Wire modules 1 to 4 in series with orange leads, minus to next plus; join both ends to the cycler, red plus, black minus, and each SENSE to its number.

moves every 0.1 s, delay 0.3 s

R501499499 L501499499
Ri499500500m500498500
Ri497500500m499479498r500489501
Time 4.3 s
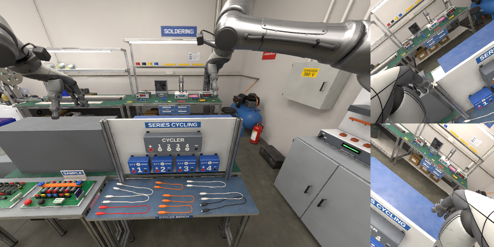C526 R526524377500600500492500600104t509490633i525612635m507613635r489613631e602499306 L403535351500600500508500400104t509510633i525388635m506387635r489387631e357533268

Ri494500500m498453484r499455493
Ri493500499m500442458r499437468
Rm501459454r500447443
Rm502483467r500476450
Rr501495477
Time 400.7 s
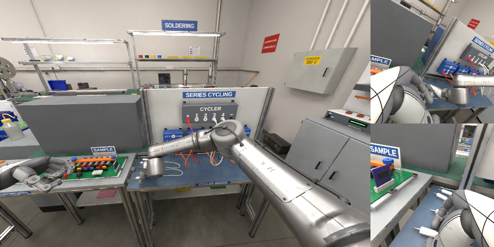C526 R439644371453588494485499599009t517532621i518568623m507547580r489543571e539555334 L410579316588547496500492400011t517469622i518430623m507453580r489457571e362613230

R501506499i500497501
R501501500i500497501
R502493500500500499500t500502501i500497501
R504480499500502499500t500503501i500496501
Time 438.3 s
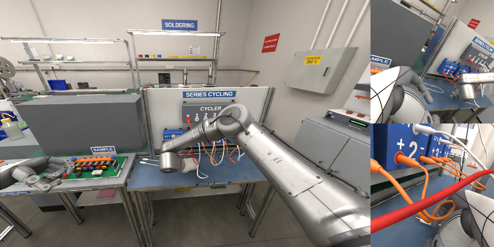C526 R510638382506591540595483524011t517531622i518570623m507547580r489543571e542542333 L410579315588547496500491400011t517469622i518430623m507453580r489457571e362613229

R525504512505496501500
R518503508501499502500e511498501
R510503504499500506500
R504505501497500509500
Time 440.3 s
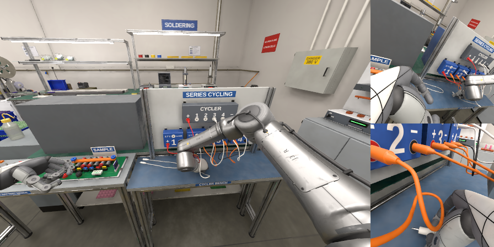C526 R520644388488590542595499530000t518539621i519562622m507547573r489544565e557541335 L410579315588547496500491400011t517469622i518430623m507453580r489457571e362613230

Rt500508498i501492497
hold
Rt500507498i501493497m500501499r500501499
R501498500t500508497i501492496
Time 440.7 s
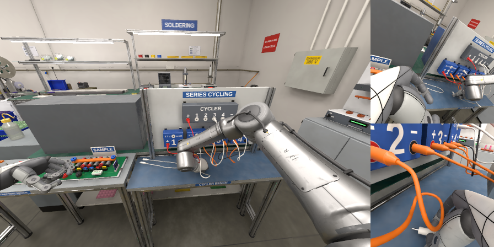C526 R520644388488590542595499530000t518540621i519562623m507547569r489545562e557541335 L410579315588547496500491400011t517469622i518430623m507453580r489457571e362613229

R498495498t501509497
R491492492t500507498i501494498
R482491484t500504499i500497499
R475489477t500503499m500500501r500500501
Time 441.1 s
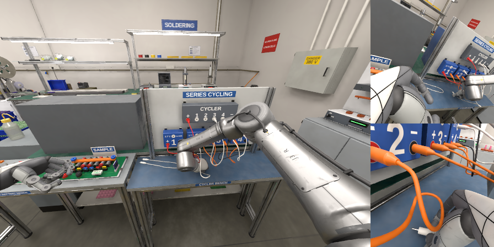C526 R520643388488590542595499530000t518540622i519562623m507549568r489546560e557541335 L410579315588547496500491400011t517469622i518430623m507453580r489457571e362613229

R470488471500501500500m500499502
R469488466500502500500t500505498i501495498r500500502
R471487462500503499500t500506498i501494498r500500501
R475483458500504499500t500507498i501493497m500501499r500500499
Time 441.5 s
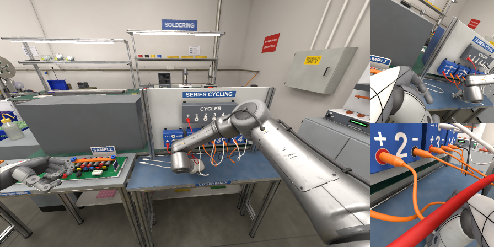C526 R512640382488590542595499530000t518540622i519563623m507549568r489546560e553538334 L410579315588547496500491400011t517469622i518430623m507453580r489457571e362613229

R481479457500504499500t500508498i501492497
R490472460500504499500t501509497i502491496
R499465465500504499500t501510497
R507459472500504499500t501510496i502490495
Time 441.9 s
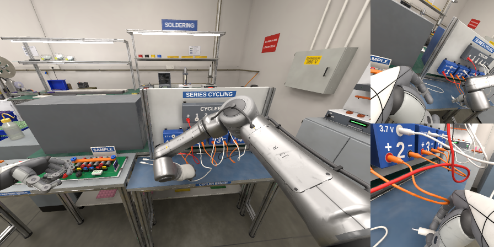C526 R499633364491590543597498525000t518540622i519562623m507548569r489546561e540533331 L410579315588547496500491400011t517469622i518430623m507453580r489457571e362613229

R512456480499504499500t501510496
R517453489499504499500t501510496
R521452498500504499500
R523453505500504499500e526467488
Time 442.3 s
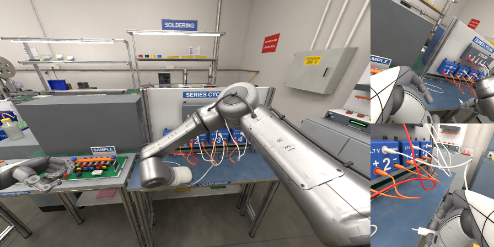C526 R499617350494590544598496520000t518540622i519562623m507549568r489546560e542521328 L410579315588547496500491400011t517469622i518430623m507453580r489457571e362613230

R525455511500504499500
R526458516500504498500
R526461521500504498500
R526465526500504499500
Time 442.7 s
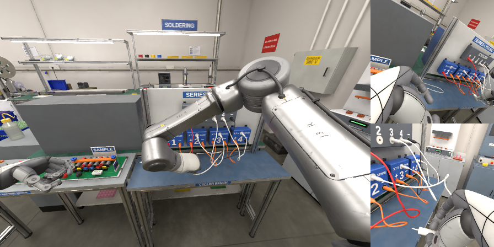C526 R506599349497590544599496515000t518540622i519562623m507549568r489546560e550510325 L410579316588547496500491400011t517469622i518430623m507453580r489457571e362613230

R526468529501504499500t500508498i501492497
R527471533501504499500t500507498
R525475537501504499500t501509497i502491496
R522482541501503499500t501510496i502490495
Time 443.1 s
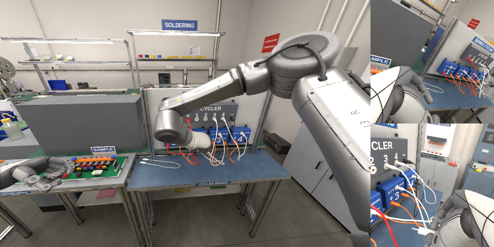C526 R517582359501590543599494509000t518540622i519562623m507549568r489546560e563500320 L410579316588547496500491400011t517469622i518430623m507453580r489457571e362613230

R518488543501503499500t501510496
R513494544501502499500t501510496
R508499541t501510496
R503502533t501510496
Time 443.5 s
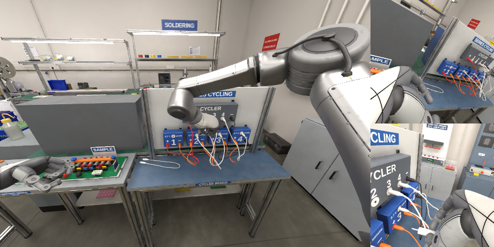C526 R529571377505590543600493503000t518540622i519562624m507549568r489546560e571500319 L410579316588547496500491400011t517469622i518430623m507453580r489457571e362613230

R501502524
R500501512
hold
Rt500508497i501492496
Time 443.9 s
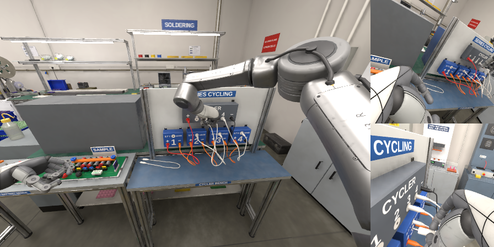C526 R531570393507590543600492502000t518540622i519562624m507549568r489546560e568504321 L410579315588547496500491400011t517469622i518430623m507453580r489457571e362613229

Rt501505498i501495498
Rt500504498m500500501r500500501
Rm500499501
Rm500499502r500500502
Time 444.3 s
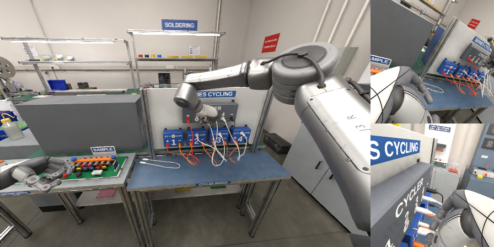C526 R531571396507590544600492502000t518540622i519562624m507549568r489546560e567505322 L410579315588547496500491400011t517469622i518430623m507453580r489457571e362613229

hold
R501499502500502500500
R501498505500504500500i500496498m500500501r500499501
R500498506501503500500
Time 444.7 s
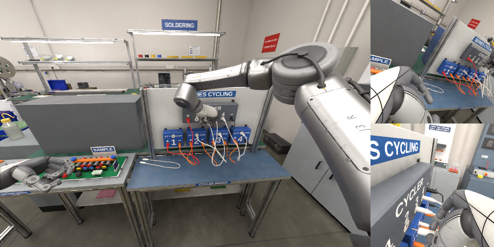C526 R531571396507590544600492502000t518539622i519562624m507548569r489546561e567505322 L410579315588547496500491400011t517469622i518430623m507453580r489457571e362613229

R500499505t500504499m500500501
R501499504
R502500502
R501500502
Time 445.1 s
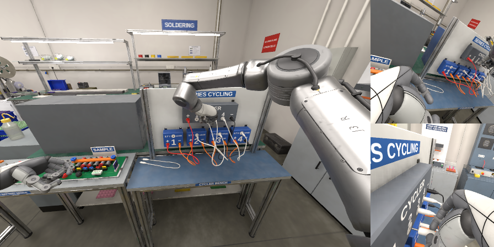C526 R531570398508589544600492498000t518540622i519562624m507548571r489545563e564506323 L410579315588547496500491400011t517469622i518430623m507453580r489457571e362613229

R501499503501500500500
R501499503
R501499502
R501500501t500503499m500500501r500500501
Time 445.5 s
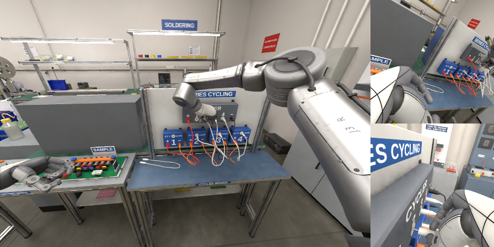C526 R531570400508589544600492498000t518540622i519562624m507548571r489545563e563507324 L410579315588547496500491400011t517469622i518430623m507453580r489457571e362613230

R501501501t500503499i500498499
Rt500499501i500501501m500499509r500498508
R501499500t500502501i500498501
Rt500503501
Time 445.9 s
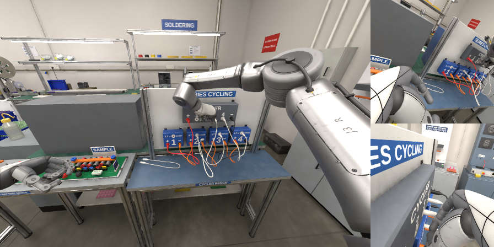C526 R531571401509589545600491498000t518543621i519559622m507548571r489545563e563508324 L410579315588547496500491400011t517469622i518430623m507453580r489457571e362613229

R501499499i500496500
Rt500503499i500497499m500501500
Rt501503498i501496498m500500497r500501497
Rt501504498r500500497
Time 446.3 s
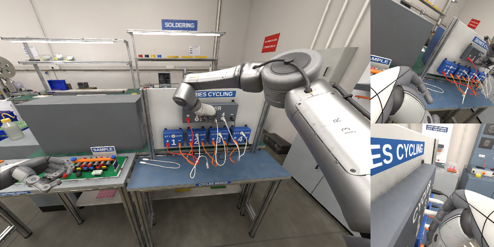C526 R531571402509589545600491498000t519545623i519558624m507546580r489543571e563508324 L410579315588547496500491400011t517469622i518430623m507453580r489457571e362613229

Rm500500496r500500497
Rr500500497
Rm500501497
Rr500501498
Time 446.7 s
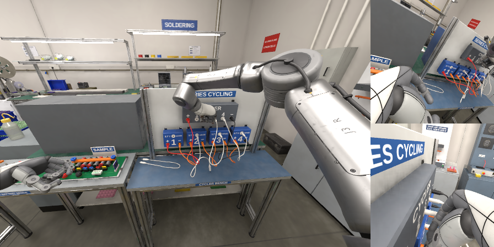C526 R531571402509589545600491498000t519545622i520557624m507547578r489544569e563508324 L410579315588547496500491400011t517469622i518430623m507453580r489457571e362613229

hold
Rt500503499i500497499
R502499498
R502498490499505504500t500500499i500500499m500499501r500500501
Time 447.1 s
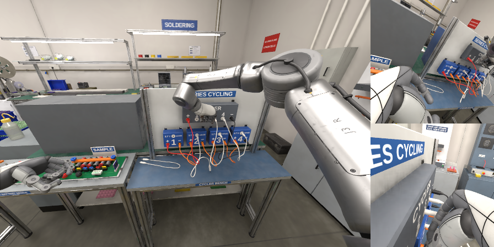C526 R531571402509589545600491498000t519545622i520557624m507548574r489544566e563508324 L410579315588547496500491400011t517469622i518430623m507453580r489457571e362613229

R503497479499510509500t499493500i500507500m499500502r500499503
R504497474498513512500t498487500i499512500r500499505
R505498473498514513500t498488500i498512500m500500502r500499505
R504501473498514512500m500500502
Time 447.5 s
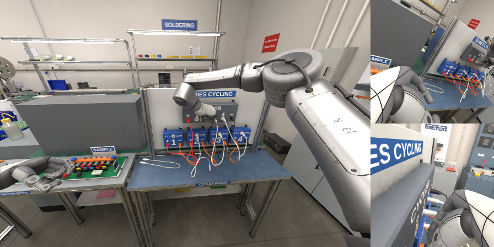C526 R531571400508589544600494495000t519545622i519558624m507548574r489545566e563508324 L410579315588547496500491400011t517469622i518430623m507453580r489457571e362613229

R503503473497514512500m500500502
R504505473497514513500m500500502
R504506473497514513500m500500502
R504507474497514512500i500499500m500500502
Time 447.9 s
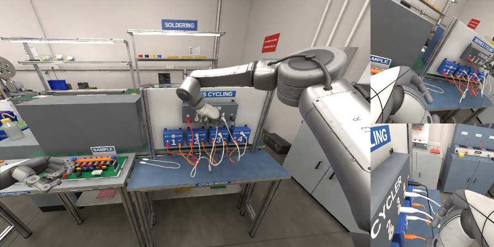C526 R532570389500591542596511475010t517532622i518570623m507547577r489543571e572507323 L410579315588547496500491400011t517469622i518430623m507453580r489457571e362613229

R503508474497514512500m500500502
R502510474497514513500
R503511475498514513500
R503512476498514513500
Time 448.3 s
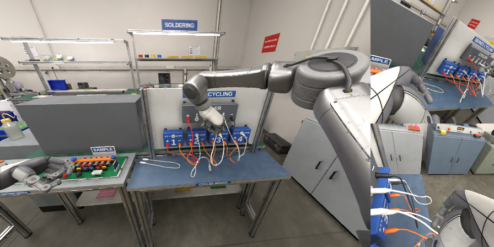C526 R532573377491591540584529453012t517531622i518571623m507547579r489543572e584509321 L409579315588547496500491400011t517469622i518430623m507453580r489457571e362613230

R503513476497514513500
R503515477497513512500t500501500e523510494
R502516477497513512500e523510493
R502517478497514513500e525513493
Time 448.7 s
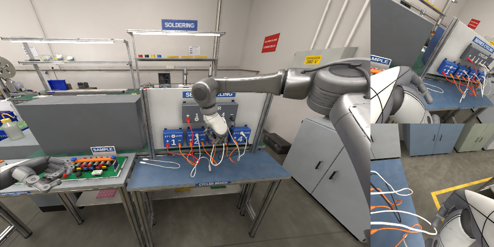C526 R532578366482590541565542436011t517531622i518571623m507547580r489543572e595513319 L409579315588547496500491400011t517469622i518430623m507453580r489457571e362613230

R502518479498514513500
R502520479498514513500
R502521480497513513500
R502521482497513513500
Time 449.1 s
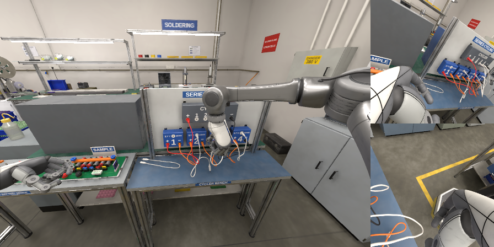C526 R533586357475587542542549424011t517532622i518571623m507547580r489543572e606518315 L409579315588547496500491400011t517469622i518430623m507453580r489457571e362613230

R502523483498514513500
R502524485498514513500
R502525487498513513500
R502526489498513513500
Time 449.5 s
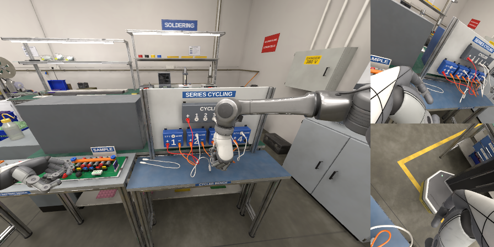C526 R532594350469584545519552417011t517532622i518571623m507547580r489543572e614523312 L409579316588547496500491400011t517469622i518430623m507453580r489457571e362613230

R502526492498513513500
R502527496498514513500
R502527500498514512500e514519491
R503526505498513512500
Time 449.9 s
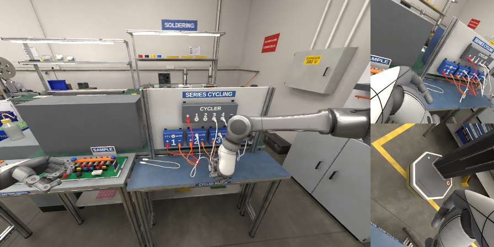C526 R532606345463578551488550414011t517532622i518571623m507547580r489543572e625534306 L409579316588547496500491400011t517469622i518430623m507453580r489457571e362613230

R503526509498513513500
R504525513499514513500
R504524517499514513500
R504521520499513513500
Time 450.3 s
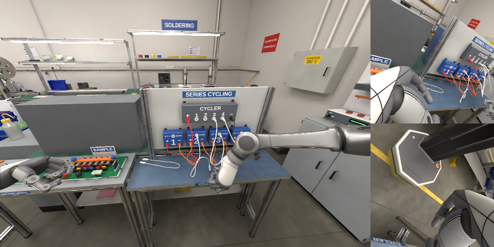C526 R533617346461573556462543418011t517532622i518571623m507547580r489543572e631542302 L409578316588547496500491400011t517469622i518430623m507453580r489457571e362613230

R505519523499513513500
R506517524499514512500
R506514525499514512500
R507511526499514512500
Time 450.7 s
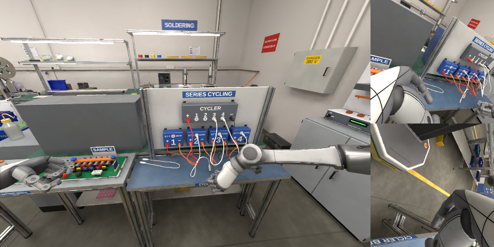C526 R534627355460567562439531427011t517532622i518571623m507547580r489543572e634555299 L409578316588547496500491400011t517469622i518430623m507453580r489457571e362613230

R509508526499514512500
R511505526500514512500
R511504524500512511500
R508502516500508507500
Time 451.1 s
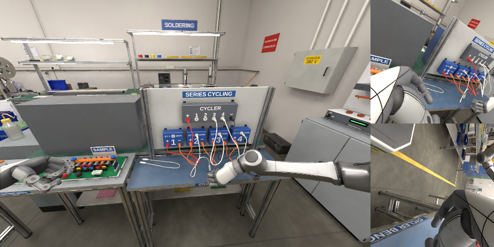C526 R536632365461563568423518439011t517532622i518571623m507547580r489543572e636565297 L409578316588547496500491400011t517469622i518430623m507453580r489457571e362613230

R504500506
Ri500499500
hold
hold
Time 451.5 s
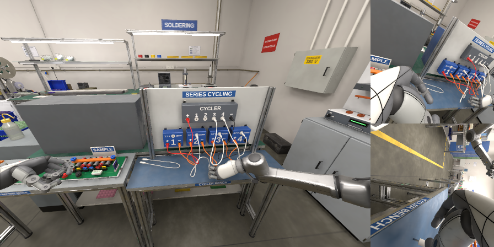C526 R541634375464558573412505453011t517532622i518571623m507547580r489543572e637576293 L409578316588547496500491400011t517469622i518430623m507453580r489457571e361613230

hold
hold
R499500499
hold
hold
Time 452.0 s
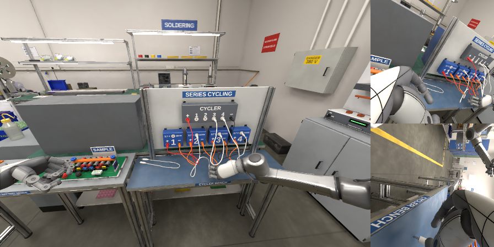C526 R541634375465558573412505453010t517532622i518570624m507547580r489543572e637576293 L409578316588547496500491400011t517469622i518430623m507453580r489457571e362613230

Rr500501500
hold
R499499502
R495501510
R493503515
R493502515r499499500
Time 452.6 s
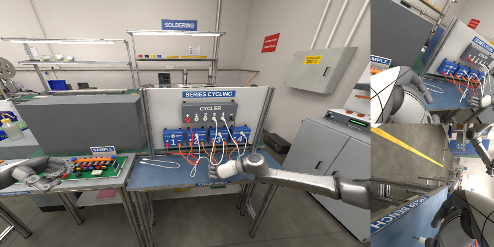C526 R540634376465558573412505453010t517532622i518570624m507547580r489544571e636577294 L409578316588547496500491400011t517469622i518430623m507453580r489457571e362613230

R494501512
R497500508
R498500505
hold
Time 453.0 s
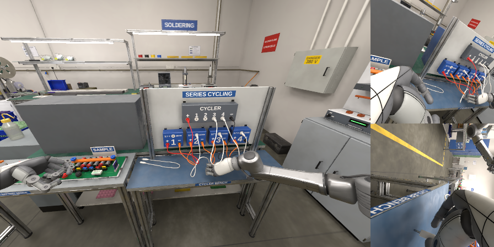C526 R537635382465558573412505453010t517532622i518570624m507547580r489543571e632579298 L409578316588547496500491400011t517469622i518430623m507453580r489457571e362613230

Rr501500500
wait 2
Rt500502500i500497500
Rt501504500i501495500
hold
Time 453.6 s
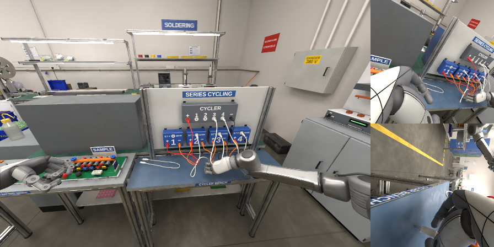C526 R536635383465558573412505453010t517532622i518570624m507547580r489543571e631579299 L409578316588547496500491400011t517469622i518430623m507453580r489457571e362613230

Rt501504500i501495500
Rt500504500i500495500
Rt501504500i500495500
Rt500499500i500499500
Rt501510497i502489495m500500499r500500499
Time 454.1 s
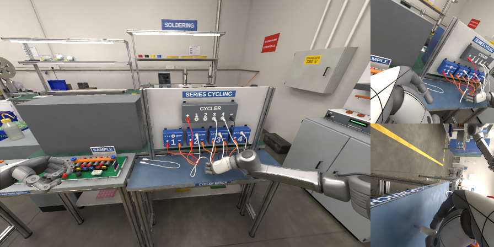C526 R536635383465558573412505453004t517536622i519565624m507547580r489543571e631579299 L409578316588547496500491400011t517469622i518430623m507453580r489457571e362613230

Rt502522491i504478487m500500497r500500497
Rt504532484i507471479m500500496
Rt504531484r500500497
Rt504530484i506471479m500500497r500500497
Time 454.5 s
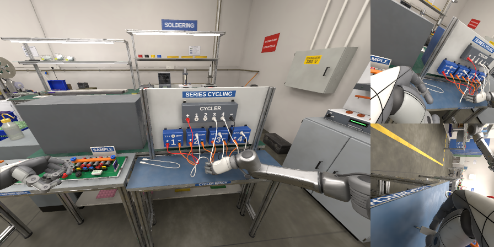C526 R536635383465558573412505453000t518538622i519561624m507547579r489543571e631579299 L409578316588547496500491400011t517469622i518430623m507453580r489457571e362613230

Rt504530484m500500497r500500497
Rt504530484m500500497r500500497
Rt504530484m500500497r500501497
Rt504529484m500500497r500501497
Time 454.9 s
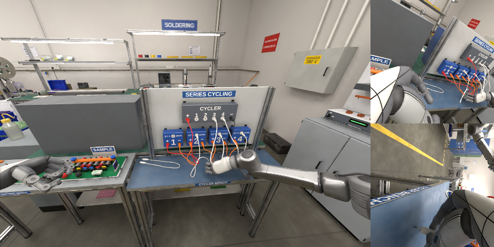C526 R536635383465558573412505453000t518540621i519561623m507547576r489543567e631579299 L409578316588547496500491400011t517469622i518430623m507453580r489457571e362613230

Rt504529484m500500497r500501497
Rt504529485m500500497
Rt504529485m500501497r500501498
Rt503528486i506473481m500501499r500501500
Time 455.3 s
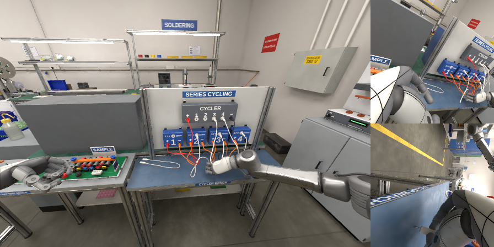C526 R536635383465558573412505453000t518541621i519561623m507547571r489544562e631579299 L409578316588547496500491400011t517469622i518430623m507453580r489457571e362613230

Rt502517492i504482489m500500504r500500503
Rt500502499i501498498m500500508r500499506
Rt499495501i499506500m500499511r500499506
Rt499494501i499506500r500499507
Ri499506501m500499504r500499507
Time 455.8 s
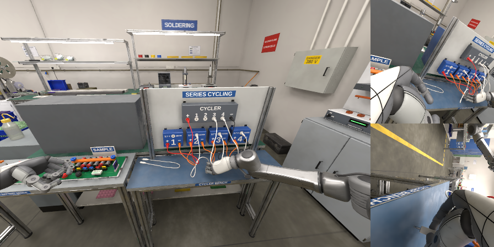C526 R536635383465558573412505453000t518540621i519561623m507548569r489545562e631579299 L409578316588547496500491400011t517469622i518430623m507453580r489457571e362613230

Ri500502500m499500501r499499507
Rt500499500
Rt500501500i500499500
R500500500t500501500r500501500
